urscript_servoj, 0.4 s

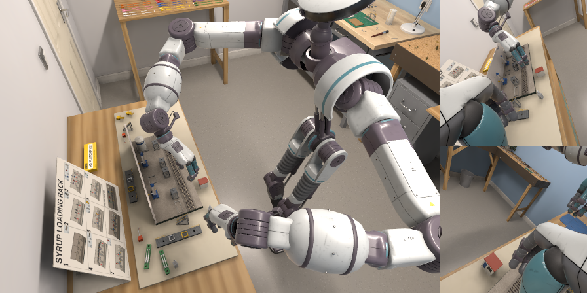R joints 101 30 -105 95 124 -56 -69, 588 42 989, -3 1 -100, -47 88 2, 44, tips 21 26 153, 30 90 154, 6 90 154. L joints 39 79 -25 112 105 -66 -43, 541 400 1081, 0 0 -100, -42 91 0, 51, tips 22 -22 153, 30 -93 155, 6 -94 155. Torso joints 542. Base. Camera 686 809 1958, -21 -64 -74, -95 31 -1
servoj([1.7599, 0.5240, -1.8331, 1.6506, 2.1648, -0.9770, -1.1995]) # right
rq_move(161) # right
set_thumb([0.021, 0.026, 0.153]) # right
set_index([0.030, 0.090, 0.154]) # right
set_middle([0.006, 0.090, 0.154]) # right
servoj([0.6767, 1.3804, -0.4447, 1.9565, 1.8402, -1.1526, -0.7500]) # left
rq_move(146) # left
set_thumb([0.022, -0.022, 0.153]) # left
set_index([0.030, -0.093, 0.155]) # left
set_middle([0.006, -0.094, 0.155]) # left
set_torso([0.542])
set_base([0.000, 0.000, 0.0000])

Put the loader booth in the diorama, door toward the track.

servoj([1.7256, 0.3832, -1.8054, 1.5431, 2.1891, -1.2686, -1.5863]) # right
set_thumb([0.022, 0.026, 0.154]) # right
set_index([0.030, 0.090, 0.155]) # right
set_middle([0.006, 0.090, 0.155]) # right
servoj([0.6761, 1.3819, -0.4435, 1.9572, 1.8422, -1.1508, -0.7509]) # left
set_base([0.000, 0.000, -0.0001])
